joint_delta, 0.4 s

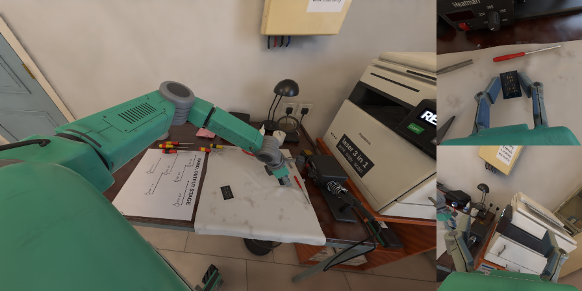R joints 111 94 88 138 66 22 18, 459 -329 437, 84 54 -7, 53 -79 31, 116. L joints 88 22 65 89 71 32 28, 591 37 17, 35 -44 -83, -78 -62 -1, 35. Torso joints 267. Base. Head 36 40. Camera 111 47 531, 62 45 -64, 59 -81 0

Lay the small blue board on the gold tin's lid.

L527508505521522516496494 B500500500 E499500
